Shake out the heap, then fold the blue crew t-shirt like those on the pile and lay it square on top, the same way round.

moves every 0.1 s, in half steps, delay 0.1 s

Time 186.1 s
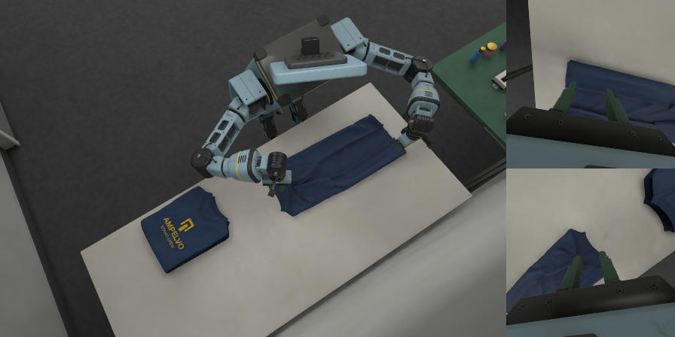C569 R509850364499599488400499497032e436821380 L649870415500600500415500448050e662830490

R576522550506488499500e561496471 L489508482
R576520551504488499500e563496472 L489504480
R576520551504488499500e570496475 L489506480
R576520551504488499504 L488508482
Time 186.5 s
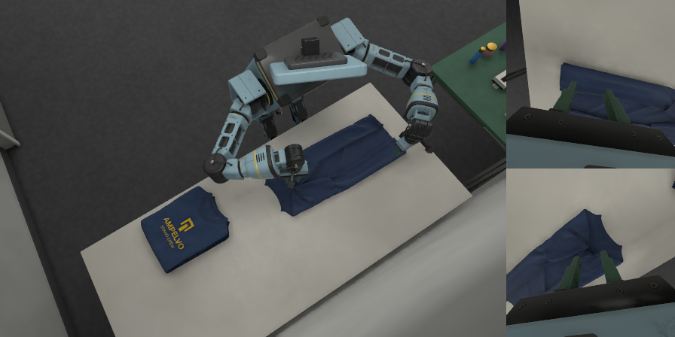C569 R526855375500600491401499488036e450820373 L646872411500600500414500448050e660831486

R576522551504488499500 L489508482
R577524553504488499500 L489508480
R574522552504488499500 L489506480
R574522552504488499505 L489506480
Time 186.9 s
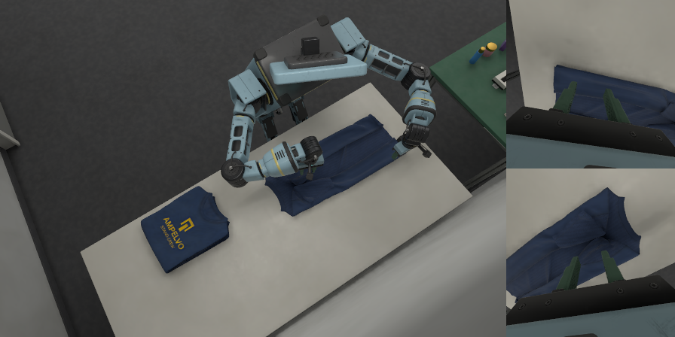C569 R542859387501600493402499479040e468822370 L644874407500600500414500448050e658832482

R574522552502490500500e583504496 L489506480
R575524554502490500500 L489508480
R574524552502488500500 L489508480
R574524552504488499505 L489508480
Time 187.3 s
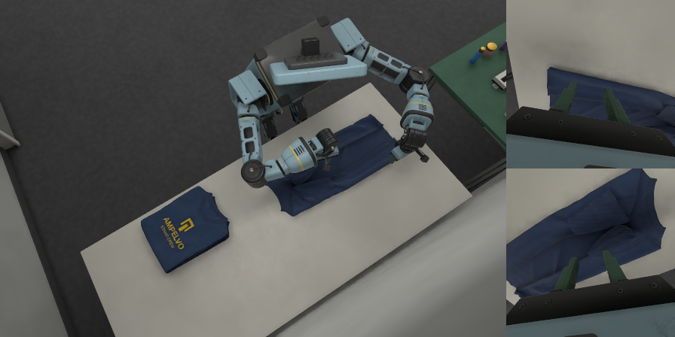C569 R559865398501600495404499470045e488824370 L641875402500600500414500448050e656833477

R572524552504490501500 L489510480
R572526552502490501500 L489510480
R572526552502488500500 L487510481
R573526554502488500505e577508531 L487510481
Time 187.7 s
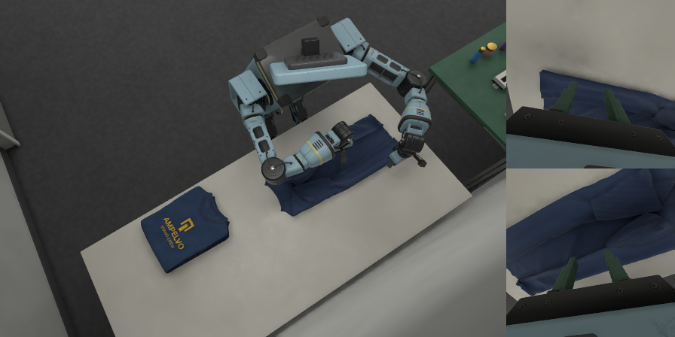C569 R575870410500600497407499463050e506828375 L639877398500600500414500448050e654833473

R573528554502488500500e574508535 L489510478
R571528555502490500500e573510540 L489510480
R570528553502490500500e571512545 L487510481
R570528553502488500504e567512548 L487512481
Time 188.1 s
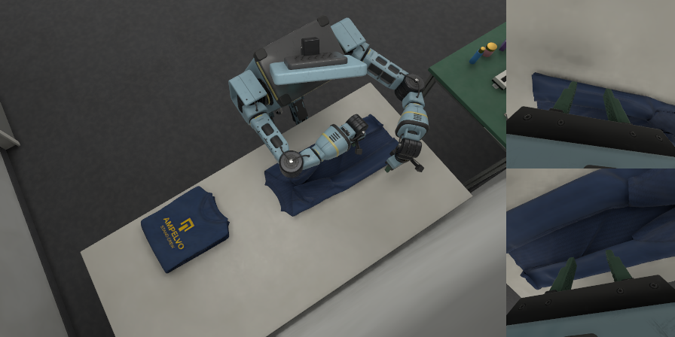C569 R590877422500600498411499455055e523830384 L636880394500600500414500448050e651834469

R563524548502490500500 L489510480
R554522543502492500500 L492510483
R541516531502494500500 L495506487
R528512522 L496504491
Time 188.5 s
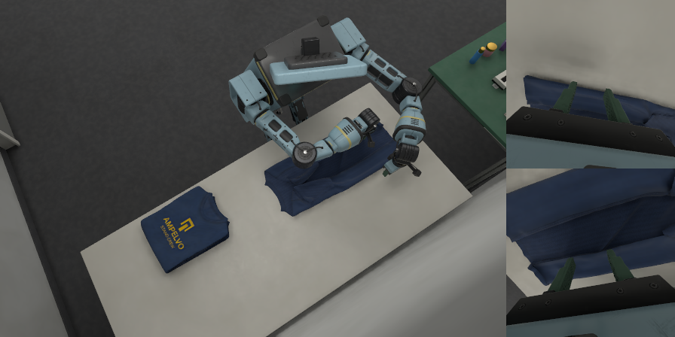C569 R602881431499600500414499449059e534832393 L634881390500600500414500448050e648834466

R515506511500498498500
R505502503
hold
hold
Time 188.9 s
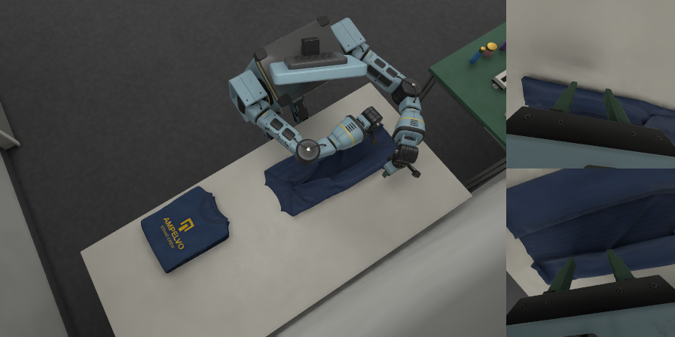C569 R604882433500600500414500448059e536832395 L634882389500600500414500448050e647835465

B499501500
B498505500
B495511500
B493518500
B490523500
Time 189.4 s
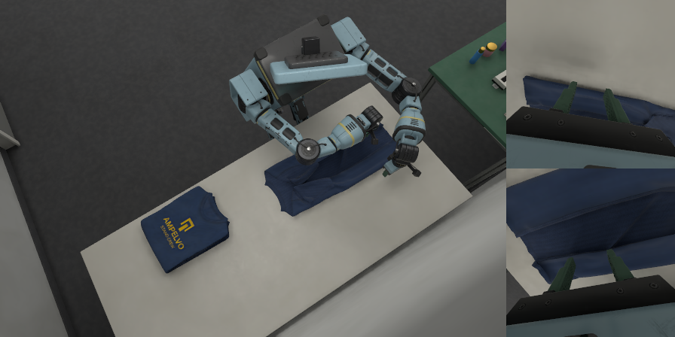C569 R606882435500600500414500448059e539832399 L636882392500600500414500448050e650835469

B488527500
B487530500
B486533500
B485535500
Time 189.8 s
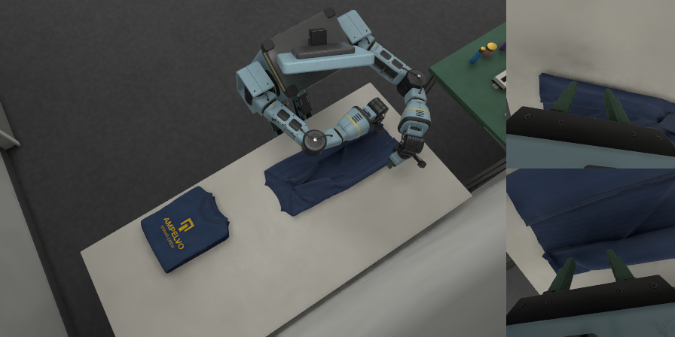C569 R614882447500600500414500448059e547832410 L643882403500600500414500448050e658835481

B485535500
R500500500 B485535500
B486533500
B487530500
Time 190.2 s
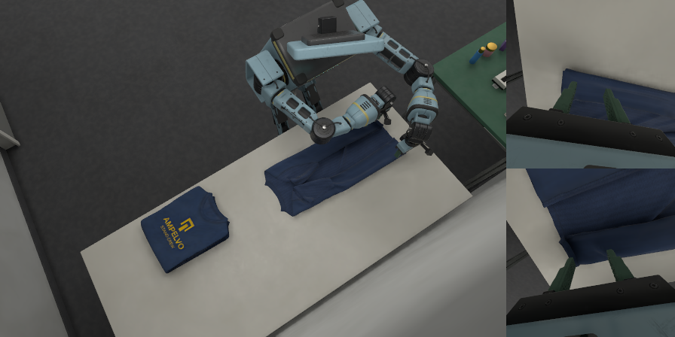C569 R624882460500600499414500448059e557832424 L654882417500600500414500448050e668835494

B488527500
B490523500
B492518501
B495512501
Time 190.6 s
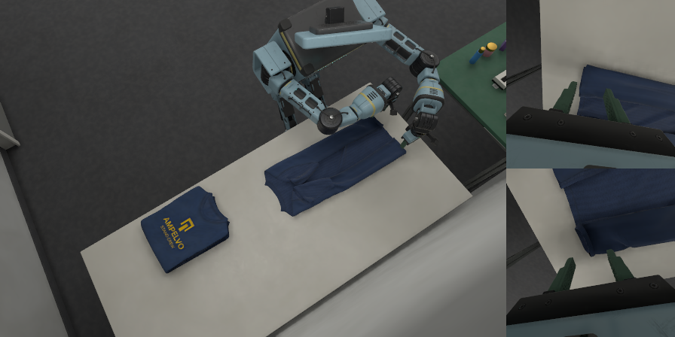C569 R631882471500600499414500448059e563832433 L661882427500600500414500448050e675835504

B497506500
hold
hold
hold
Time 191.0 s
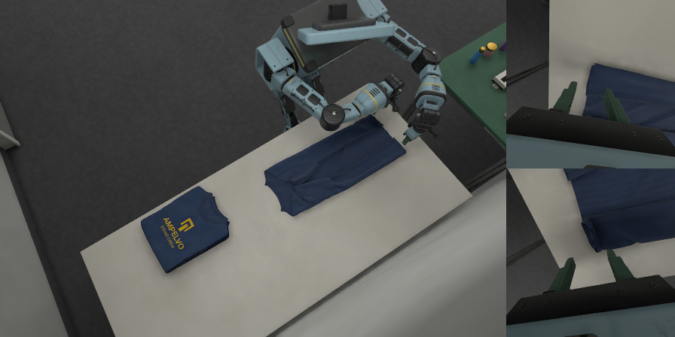C569 R632882473500600499414500448059e564832435 L662882429500600500414500448050e676835505

hold
hold
R500510500 L500510500
R500524500499500502500 L498524499499500502500
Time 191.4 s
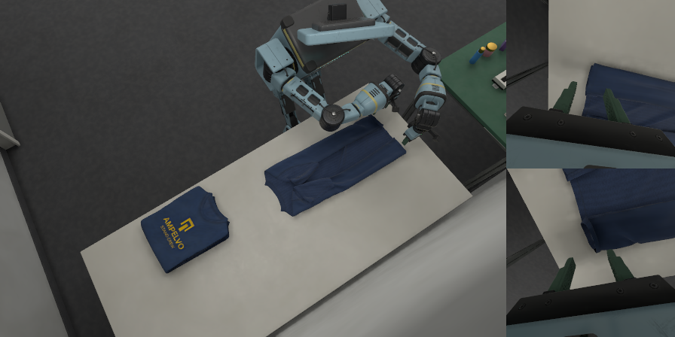C569 R632882473500600500414500448059e564833435 L662882429500600500414500448050e675835505

R500538498 L496540499
R501546498499500502500 L498546500499500502503
R500550498499500504500 L498550499499500502500
R500550500 L498550499499500502504
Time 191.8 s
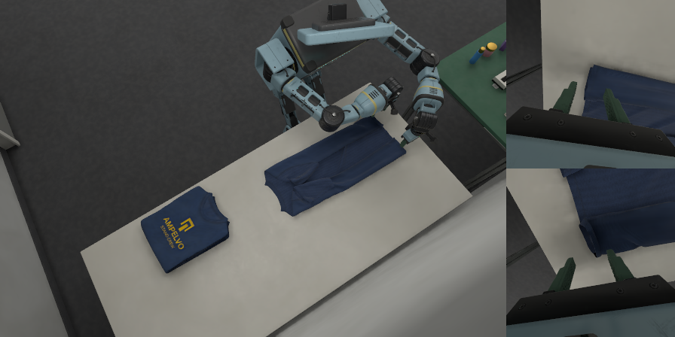C569 R633891472498600499414497448059e565837436 L661891429498600499414498448053e675840506

R500546500499500502500 L496546499499500502500
R502540500 L498540499497500503500
R502528500499500502500 L498528500
R500520500 L500520500499498502500
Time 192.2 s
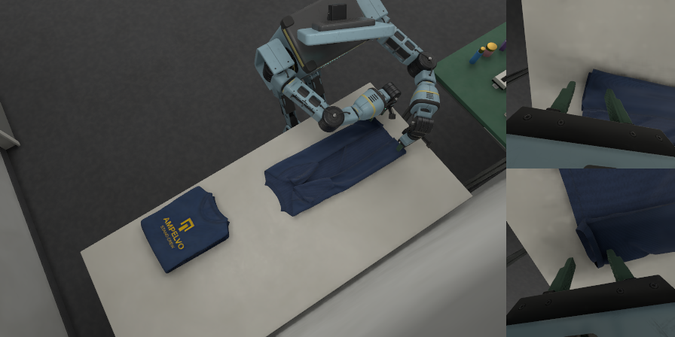C569 R633900472496600498415495448059e565842438 L661900429496600497414495448055e674844507

hold
L500504500500500500500
hold
L500500500
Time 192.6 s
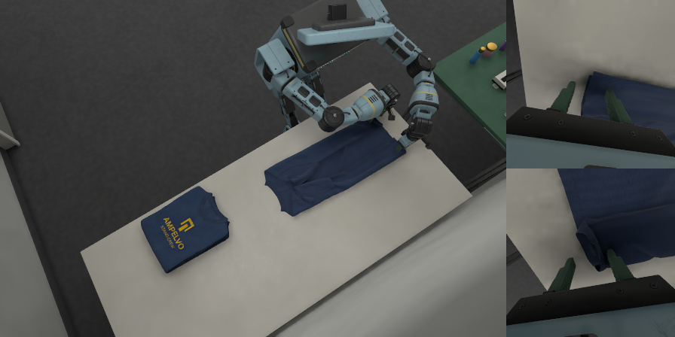C569 R633902472495600497415495448059e565842439 L661902429496600497415495448055e674845507

hold
R500504500 L500502500
R500506500 L500506498
R500508500 L500508500
R500506498 L500506500
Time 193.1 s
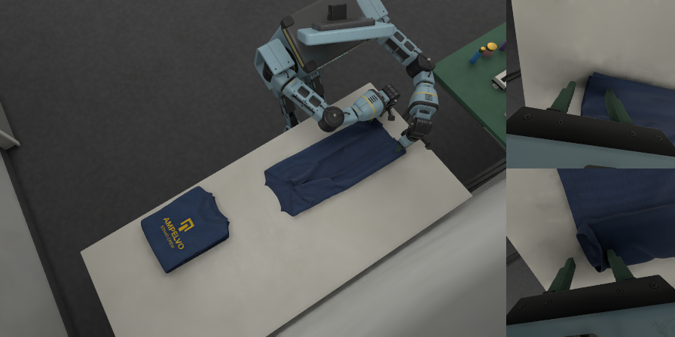C569 R633903472495600498415495448059e565843439 L661903429496600497415495448055e674845507

R500506498 L500506500
R500506500e502496500 L498506500
R500508500 L500508500
R500506500 L500508500
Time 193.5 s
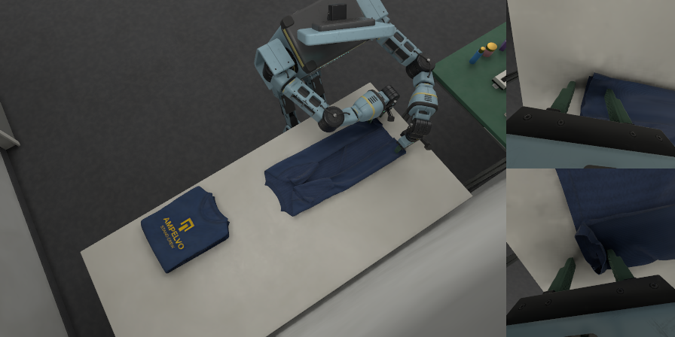C569 R633904472495600497415495448059e565843439 L661904429496600497415495448055e674846507

R500500500 L500500500
hold
hold
hold
hold
